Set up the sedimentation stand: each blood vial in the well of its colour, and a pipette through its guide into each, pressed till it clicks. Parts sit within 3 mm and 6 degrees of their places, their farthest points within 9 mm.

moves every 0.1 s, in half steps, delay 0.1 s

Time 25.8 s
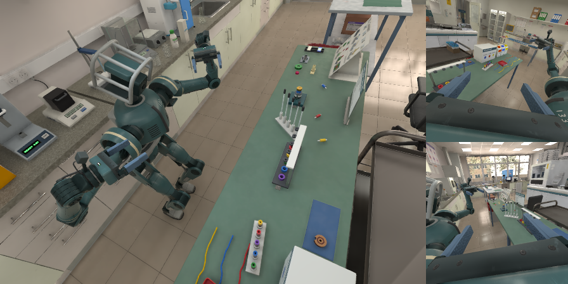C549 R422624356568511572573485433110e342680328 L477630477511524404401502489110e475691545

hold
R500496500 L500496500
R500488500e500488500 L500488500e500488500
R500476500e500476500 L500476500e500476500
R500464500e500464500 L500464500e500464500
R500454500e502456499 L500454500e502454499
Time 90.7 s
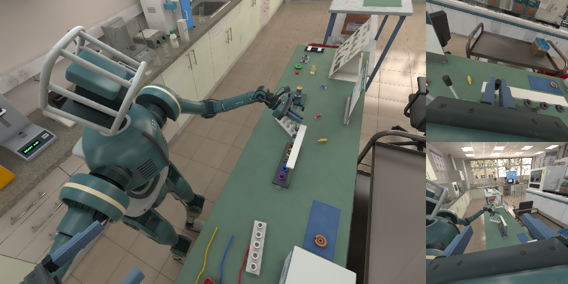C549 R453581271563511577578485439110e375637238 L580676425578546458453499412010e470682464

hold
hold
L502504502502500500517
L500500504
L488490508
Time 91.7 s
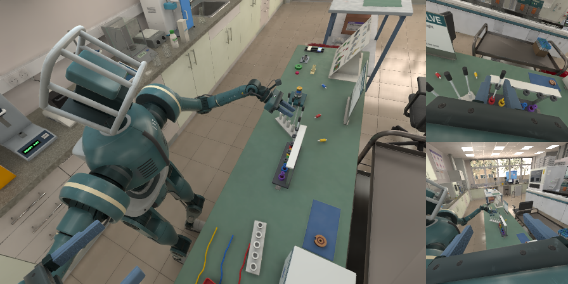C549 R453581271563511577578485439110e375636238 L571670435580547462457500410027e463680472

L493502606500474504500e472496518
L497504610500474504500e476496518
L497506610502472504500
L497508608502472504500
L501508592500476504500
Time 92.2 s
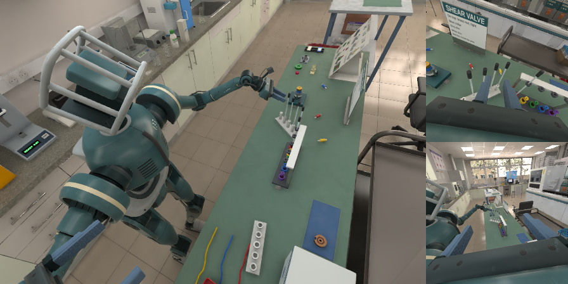C549 R453581271563511577578485439110e375637238 L569671460584550480477499403027e455679478

L507510574500480504500
L513510546500488502500
L512510522
L508506506502498500500
hold
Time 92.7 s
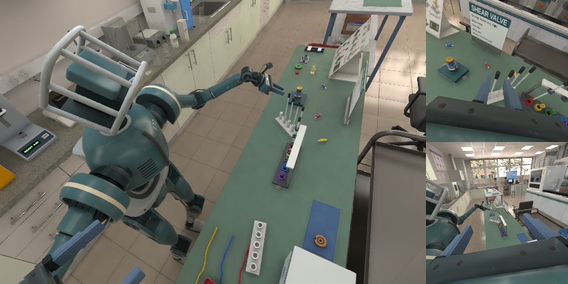C549 R453581271563511577578485439110e375636238 L570673477585552492491498400027e455677479

hold
hold
L500502500
hold
hold
hold
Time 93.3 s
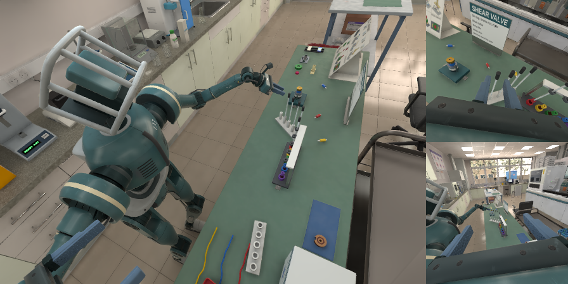C549 R453581271563511577578485439110e375637238 L571674477585552493492499400027e455677479

L516512496498498500500
L532524494496498500500
L540528494
L538524496
L528516498
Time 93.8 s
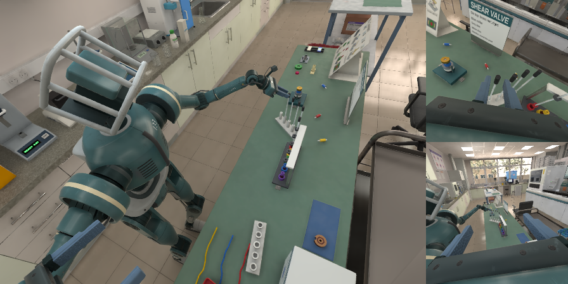C549 R453581271563511577578485439110e375637238 L577678476585552493493497400027e459677477

L518510500
hold
L502502500
hold
L500500500500500500473
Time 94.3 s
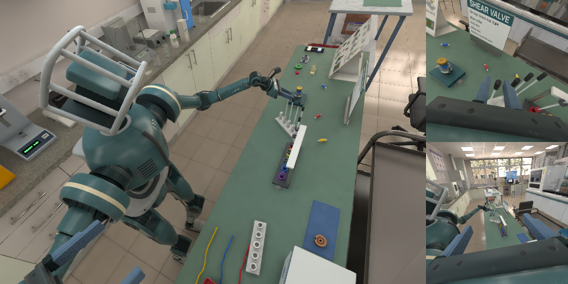C549 R453581271563511577578485439110e375637238 L581680476585552493493497400027e463677475

L500500500
hold
hold
hold
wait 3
L500482500
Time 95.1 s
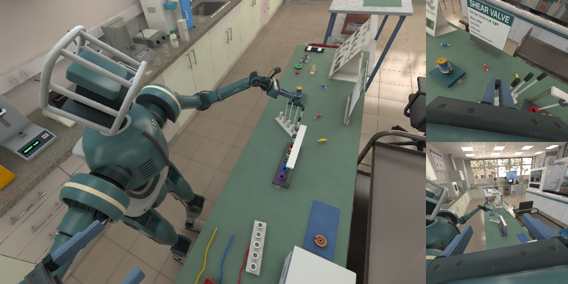C549 R453581271563511577578485439110e375637238 L581680476585552493493497400010e463677475

L500460500
L500434500
L500418500
L498406496e526462508
L496400488500502500500e528462506
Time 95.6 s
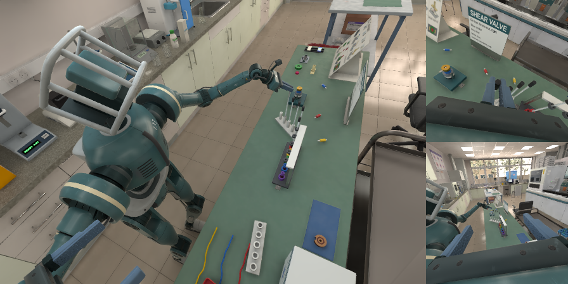C549 R453581271563511577578485439110e375637238 L581668476585552493493498400010e466671477

L486406470500506500500
L475418448500510500500
L465442426500516500500
L461464410500520500500
L467474402500522500500e510504490
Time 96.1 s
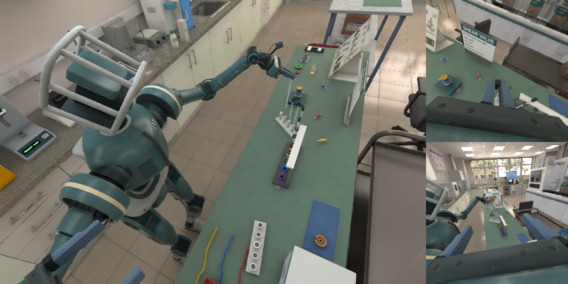C549 R453581271563511577578485439110e375637238 L577646468585552488488498401010e470663479

L477474396500526500500e522502482
L487474392500528500500e532496476
L495474392502528500500e540492470
L505480392502526500500
L511488396500522500500
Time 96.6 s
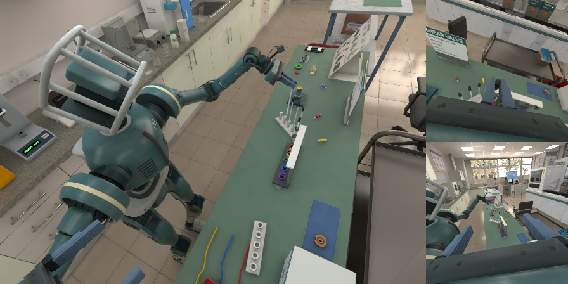C549 R453581271563511577578485439110e375636238 L570638437579552468463499407010e477663474

L515498410500514498500
L515506426500508498500
L513508450
L508506470
L504504488
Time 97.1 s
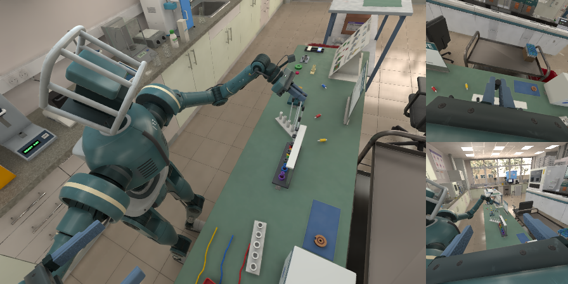C549 R453581271563511577578485439110e375636238 L573637415575552459452500412010e486662464

hold
hold
L500500500
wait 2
L500508500
L498516498
L498520500
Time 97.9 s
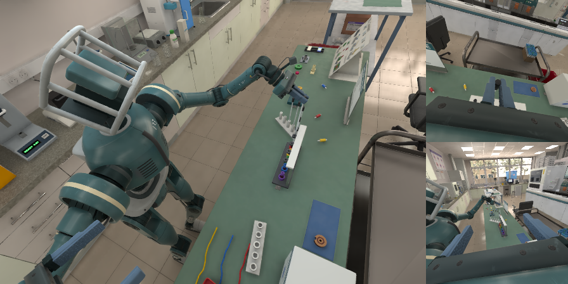C549 R453581271563511577578485439110e375636238 L574638413575552459453500412010e486663463

L500522500
L500532500
L500546500
L500564500e474534502
L498578500e468540502
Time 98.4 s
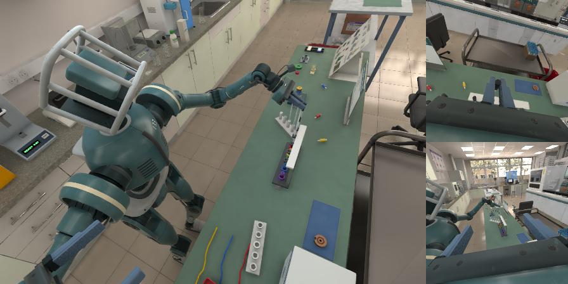C549 R453581271563511577578485439110e375636238 L574647413575552459453500412010e483667465

L498584500e466538504
L500576500e470532504
L500558500e478524502
L498540500
L498532500
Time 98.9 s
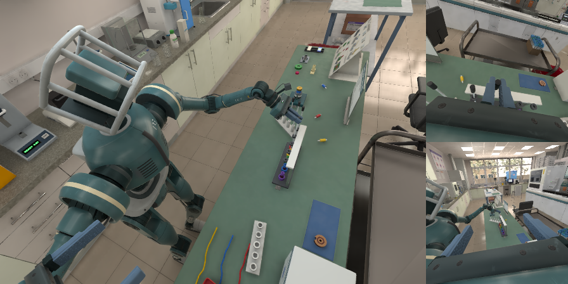C549 R453581271563511577578485439110e375637238 L574666413575552459453500412010e475676465

L500532500500500502500
L500530500
L498524500
L498514500
hold
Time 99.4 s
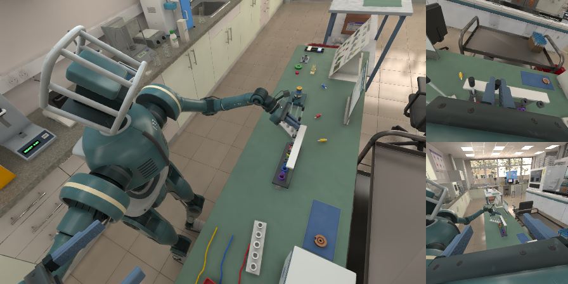C549 R453581271563511577578485439110e375637238 L574674413575552460453500412010e472679466

hold
hold
L498502500
L498506500
L498510500
L498512500
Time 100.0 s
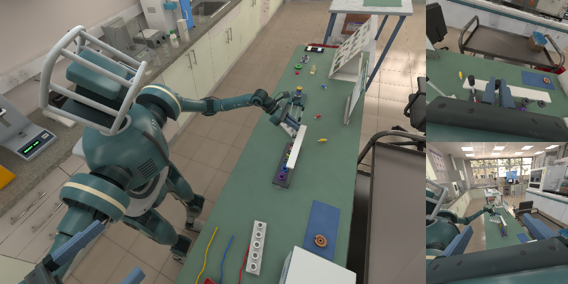C549 R453581271563511577578485439110e375637238 L574675413575552460453500412010e471680465

L498512500
L498518500
L498522500
L498526500
L498532498
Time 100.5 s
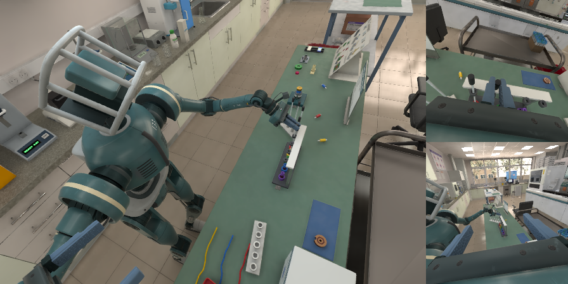C549 R453581271563510577578484439110e375637238 L574676414576551460453500412010e471680466

L498536498
L498540498
L498544500
L498548500
L498552500
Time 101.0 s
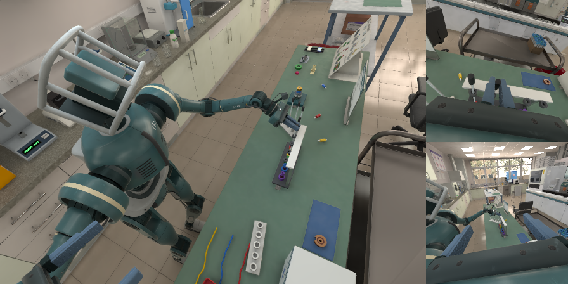C549 R452581271563510577578484439110e375637238 L574676413577549459453500412010e470681466

L498558498
L498562498
L498566500504502512500
L506506502500500500500
hold
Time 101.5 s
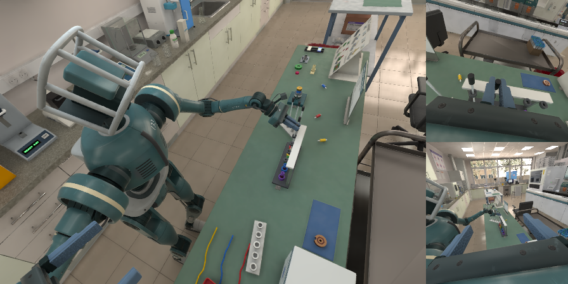C549 R452581271563510577578484439110e375637238 L574676413578546458453500412010e469681466

hold
hold
hold
hold
L502506502500500500517
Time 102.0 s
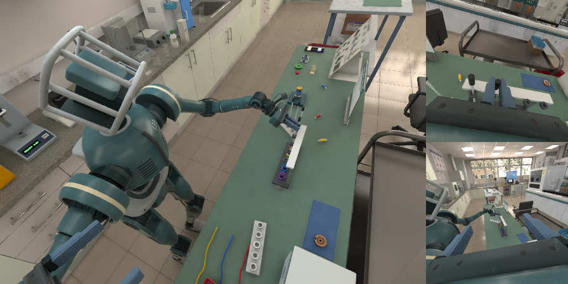C549 R453581271563510577578485439110e375636238 L574676414578547459453500412010e469681466

L502502500
L500494502
L486486508
L470480518
L456474540500496502500
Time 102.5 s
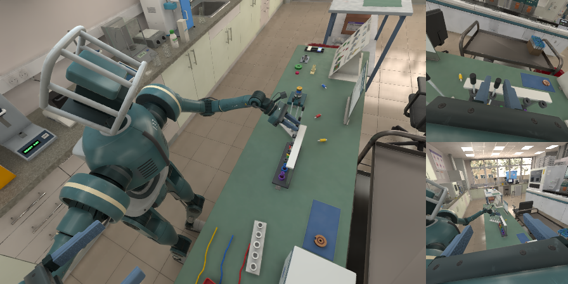C549 R453581271563511577578485439110e375636238 L574675414578547458453500412027e469681467

L455472563500492502500
L475482584500488502500
R500502500 L499498600500482504500
L513506610500478504500
L517506612500478504500
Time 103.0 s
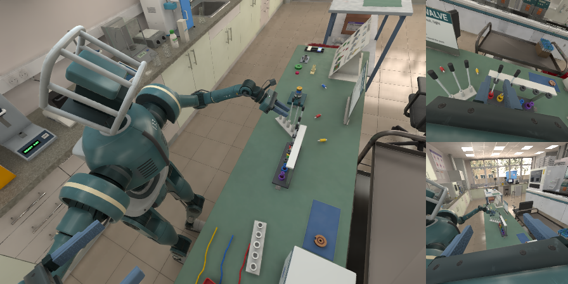C549 R453581271563511577578485439110e375637238 L566670436581549468463499407027e459676478

L517506610500478504500
L517508608500478504500
L519510596500480504500e498494504
L519510576500484502500
L519512546502490502500
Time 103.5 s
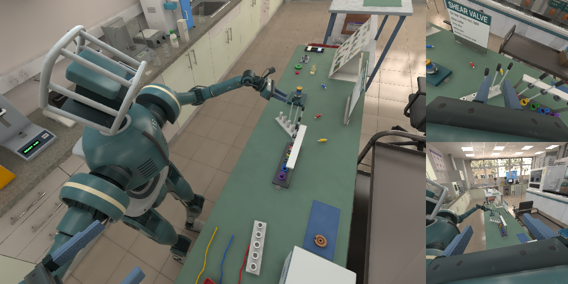C549 R453581271563511577578485439110e375637238 L571672463584551483482497402027e455673482

L518510520502494500500
hold
L502504500
L500500500
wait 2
L516510496502502500500
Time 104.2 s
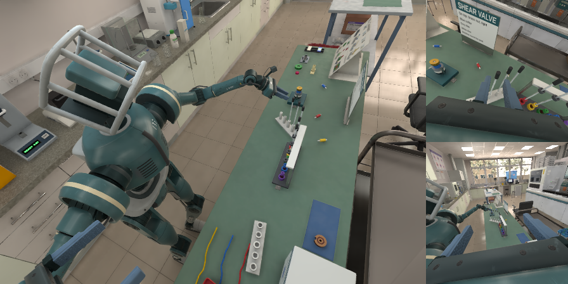C549 R453581271563511577578485439110e375637238 L574674468585552487486498401027e457673481

L532520492
L540526492502502500500
L538524494
L528516496
L516510496
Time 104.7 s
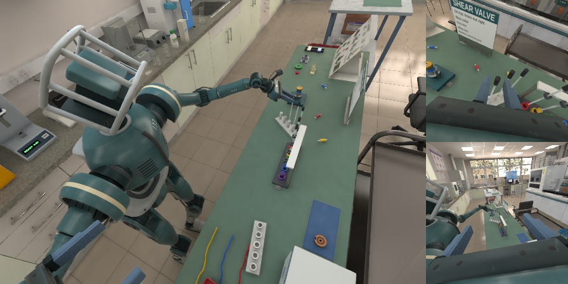C549 R453581271563511577578485439110e375637238 L581679466584552486484499401027e463673478

L508504498
L502502500
hold
L500500500500500498473
hold
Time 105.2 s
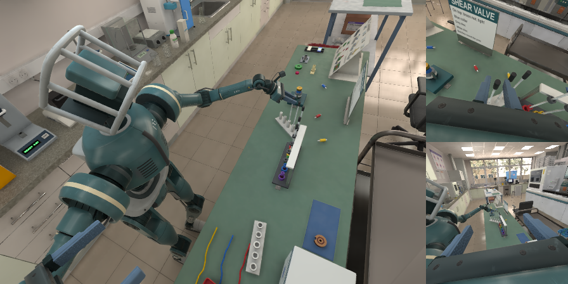C549 R453581271563511577578485439110e375637238 L584680466584552486484499401027e465673476

hold
hold
hold
hold
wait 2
L500480500
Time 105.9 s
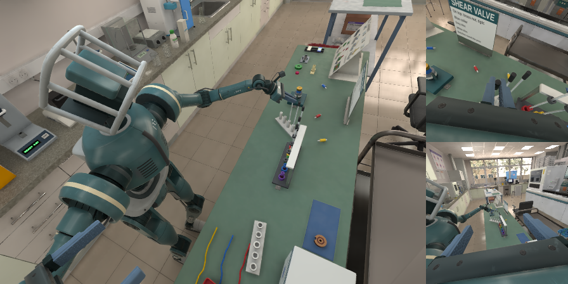C549 R453581271563511577578485439110e375637238 L584680466585551486484499401010e465673476

L500458500
L500432502
L500416500
L498402492500502502500
L496398482500506502500
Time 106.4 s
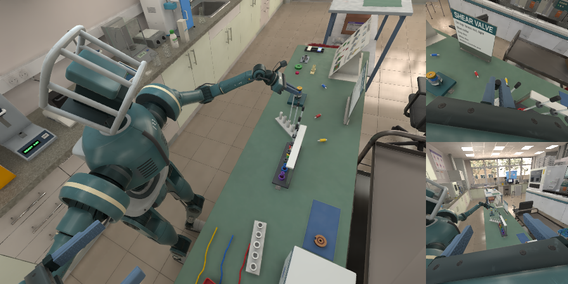C549 R453581271563511577578485439110e375637238 L584664466585551486484499401010e468668478

L488404460500516500500e528468498
L477418436500524500500
L471442416500530500500
L467462408500534500500
L463474402500538500500
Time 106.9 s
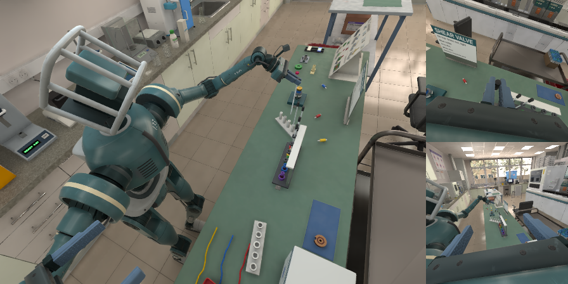C549 R453581271563511577578485439110e375637238 L578643450580552470465500406010e474660478

L463476402500538502500
L463478404498538502500e526502476
L465478402498536500500e528506470
L469482398500534500500
L477488396500530500500
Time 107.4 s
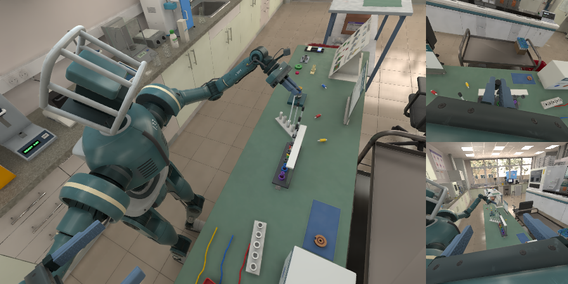C549 R453581271563511577578485439110e375637238 L568637424565552445435499424010e480660473

L491498404500522500500
L503508420500512500500
L507510446
L506506468498502500500
L504502486
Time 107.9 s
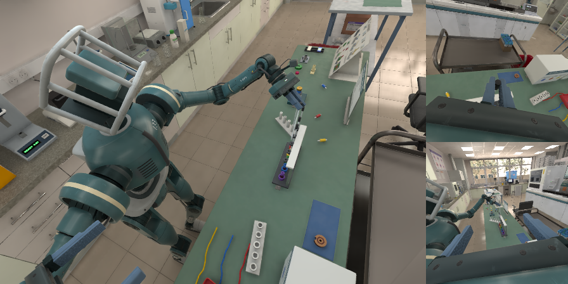C549 R453581271563511577578485439110e375637238 L567637403556553436425499434010e487660464

hold
hold
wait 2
L500510502502500500500
L502518502
L502522500
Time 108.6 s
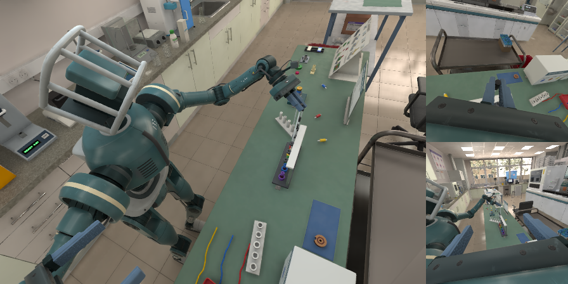C549 R453581271563511577578485439110e375637238 L568638402556553436425499434010e488661463

L500522500
L498532500
L500546500e484526502
L500566500e476536502
L500580500e470538506
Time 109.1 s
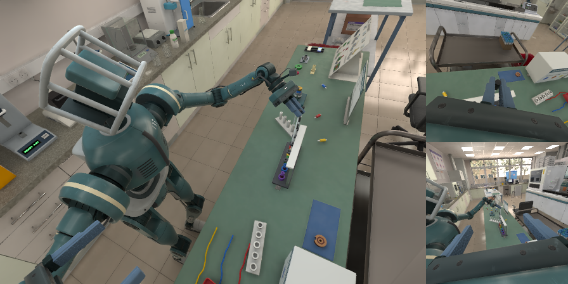C549 R453581271563511577578485439110e375637238 L568647402556553436425500434010e485665464

L500582502e468538506
L500576502
L500558500
L500540500
L500532500
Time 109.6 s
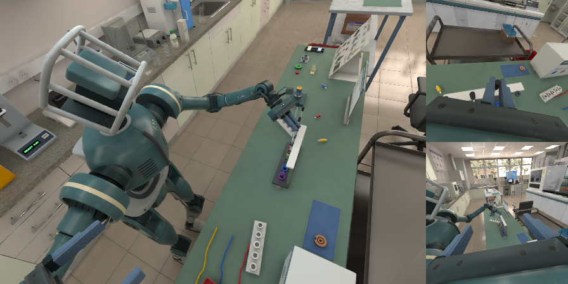C549 R453581271563511577578485439110e375637238 L568665402556553436425500434010e477674465

L500532500
L500530500
L498524500
L498512502
L500504502
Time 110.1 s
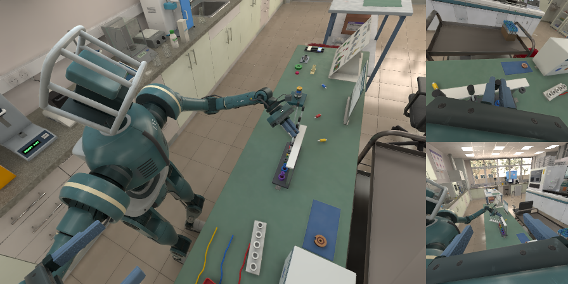C549 R453581271563511577578485439110e375637238 L568674402556553436425500434010e475677465

hold
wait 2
L500504500
L500508500
L500512500
L500512500
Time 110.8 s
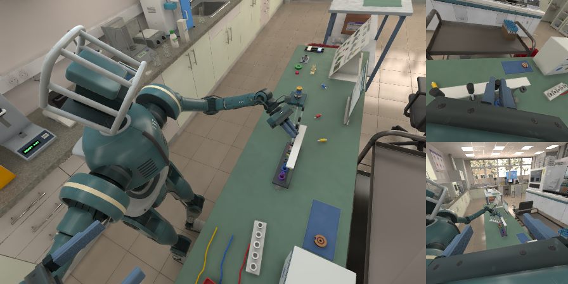C549 R453581271563511577578485439110e375637238 L568676402556553436425500434010e474677465

L500516500
L500520500
L500524500
L500530500
L500534500
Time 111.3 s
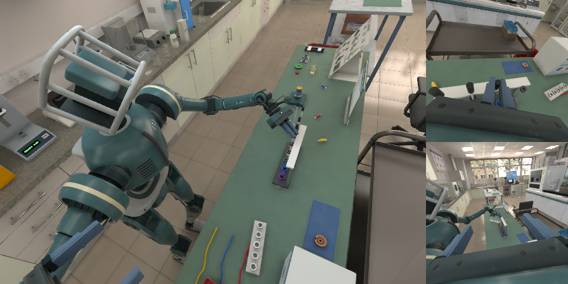C549 R453581271563510577578484439110e375637238 L568676402557552436425500434010e474678465

L500538500
L500544500
L500548500
L500554500
L500558500
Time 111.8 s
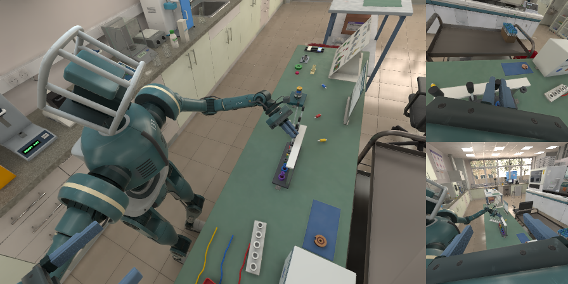C549 R452581271563510577578484439110e375637238 L568676402558550435425500434010e473678465

L500562500
L500568502
L506506502500500502500
hold
hold
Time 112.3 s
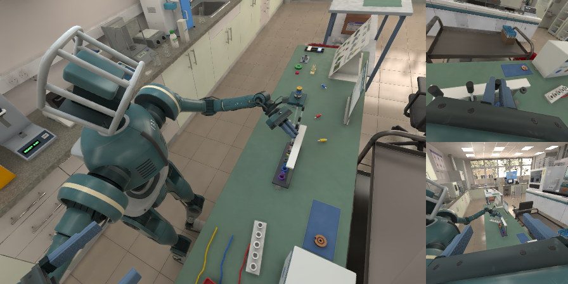C549 R452582271563510577578484439110e375637238 L568676402558547434425500434010e472679465

hold
R500500500
hold
L502506502502500500517
L502504502
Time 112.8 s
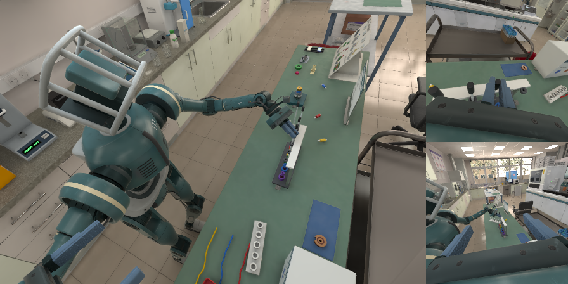C549 R453581271563511577578485439110e375637238 L568676402558548434425499434010e472679465

L502500502
L492488510
L480482522
L471474546500496500500
L469470570500490500500
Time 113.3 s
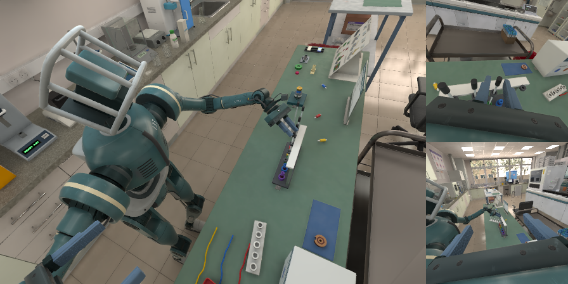C549 R453581271563511577578485439110e375637238 L566674406558548435425500433027e471678468

L487478582500480500500
L511494586500470500500
L527504586502466502500e478498516
L529506586502464502500
L529504586500464500500
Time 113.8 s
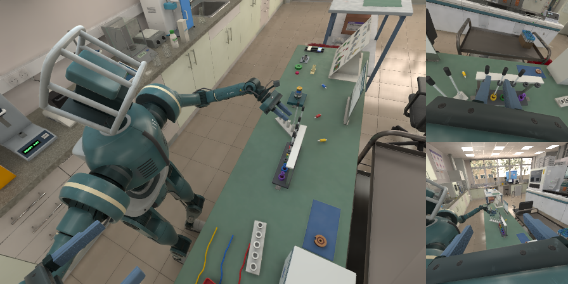C549 R453581271563511577578485439110e375637238 L566670428572549451443500418027e462674478

L527504586500464500500
L527504586502464500500
L527506586502464502500
L527506578502468502500
L527508564502472500500
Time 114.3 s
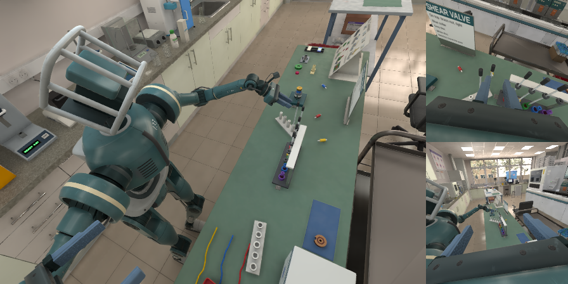C549 R453581271563511577578485439110e375637238 L574672451583550477474500404027e460673480

L524510542500480500500
L522512518500490500500
L514508506
hold
hold
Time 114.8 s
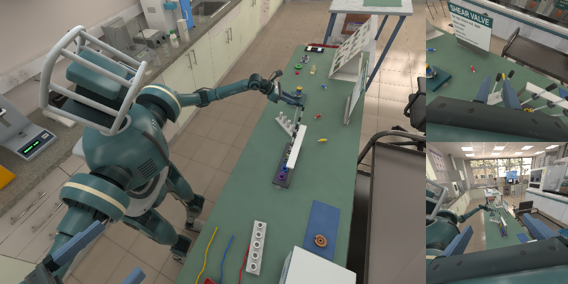C549 R453581271563511577578485439110e375637238 L579674459586550488486500401027e462674478

hold
hold
L510512492
L522524486
L532526488500498500500
L536522492
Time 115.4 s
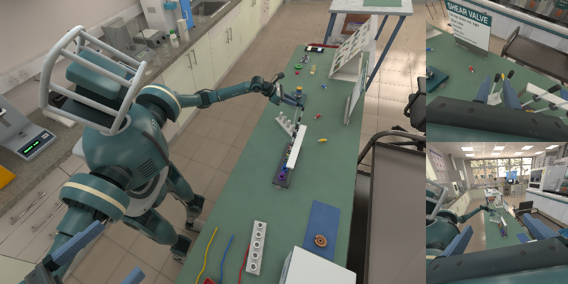C549 R453581271563511577578485439110e375637238 L581676458586550488485500401027e464675476

L528516496
L518510498
hold
L502502500
hold
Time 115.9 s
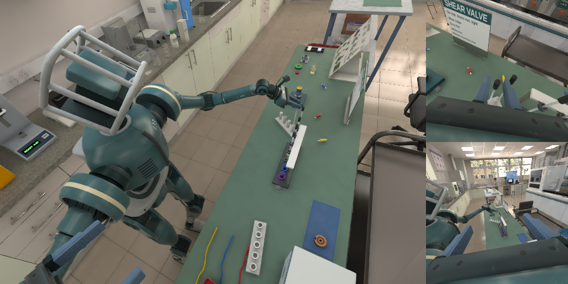C549 R453581271563511577578485439110e375637238 L587680457586550488486500401027e469675472

L500502500500500500473
L500500500
hold
hold
hold
hold
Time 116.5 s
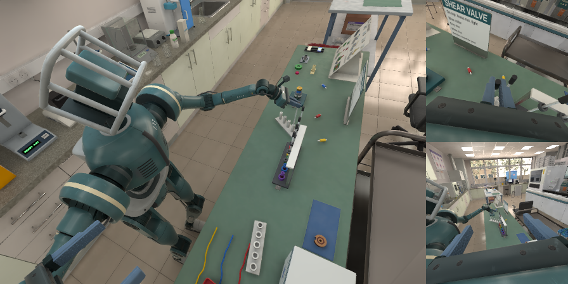C549 R453581271563511577578485439110e375637238 L587680457586550488486500401010e469676472

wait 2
L500480500
L500456500
L500430500
L500414498
L498400492500504500500
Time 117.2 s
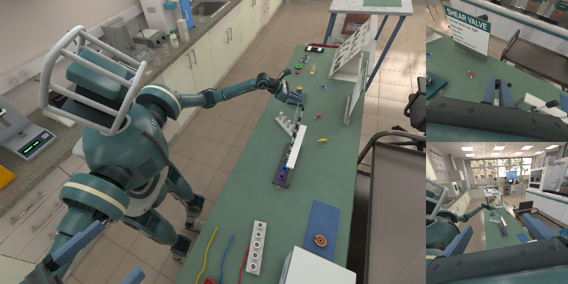C549 R453581271563511577578485439110e375637238 L587669457586550488486500401010e471672473

L492396480500508500500
L480406458500516500500
L465422434500524502500e518478496
L457444416500532502500e514490492
L451462407498536500500
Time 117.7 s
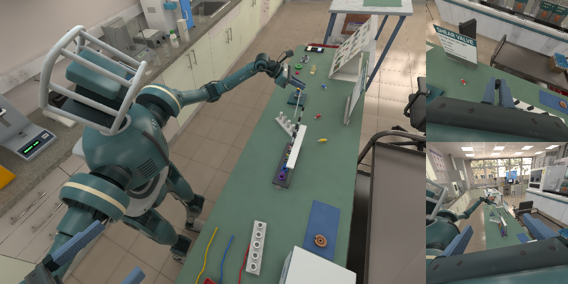C549 R453581271563511577578485439110e375637238 L581645445583551476472500404010e477663473

L449474401498538500500
L447478401500538502500
L447478401500538502500
L447478401498538502500e522502476
L453482399498534502500e528504466
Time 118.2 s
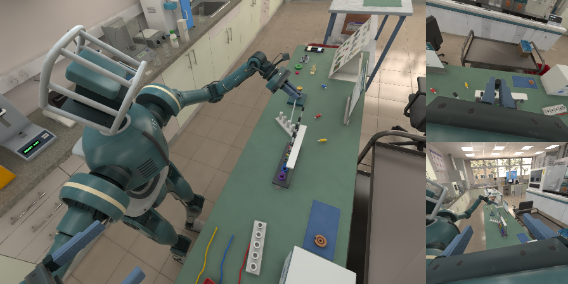C549 R453582271563511577578485439110e375637238 L567638419569551449441500419010e480662471

L463488396500530500500e532504458
L481498402500522500500
L497508416500514500500
L505510444
L508508468
